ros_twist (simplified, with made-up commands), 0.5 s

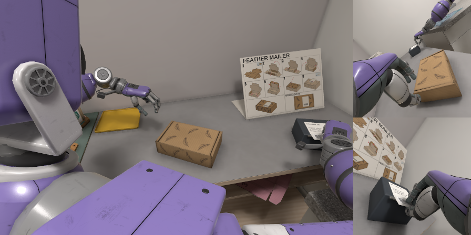R 709 -483 84, 58 -13 -80, 78 -18 59, 8, tips 15 33 124, 23 53 125, 6 58 125, -10 42 58. L 560 154 153, 13 -32 -94, -34 88 -34, 37, tips 15 -21 124, 24 -72 125, 6 -72 125, -10 -41 66. Base. Camera 45 -249 558, 72 40 -57, 43 -90 -7

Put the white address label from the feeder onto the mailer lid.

right_twist: {linear: {x: -0.013, y: 0.004, z: 0.037}, angular: {x: 0.00, y: 0.00, z: 0.00}}
right_gripper: {position: 0.000}
right_thumb: {thumb_x: 0.001, thumb_y: -0.002, thumb_z: 0.002}
right_index: {index_x: 0.001, index_y: -0.002, index_z: 0.000}
right_middle: {middle_x: 0.000, middle_y: -0.005, middle_z: -0.001}
right_ring: {ring_x: 0.000, ring_y: 0.002, ring_z: -0.003}
left_twist: {linear: {x: 0.000, y: 0.000, z: 0.000}, angular: {x: 0.00, y: 0.00, z: 0.00}}
left_gripper: {position: 0.037}
left_thumb: {thumb_x: 0.000, thumb_y: 0.000, thumb_z: 0.000}
left_index: {index_x: 0.000, index_y: 0.000, index_z: 0.000}
left_middle: {middle_x: 0.000, middle_y: 0.000, middle_z: 0.000}
left_ring: {ring_x: 0.000, ring_y: 0.000, ring_z: 0.000}
cmd_vel: {linear: {x: 0.000, y: 0.000}, angular: {z: 0.000}}
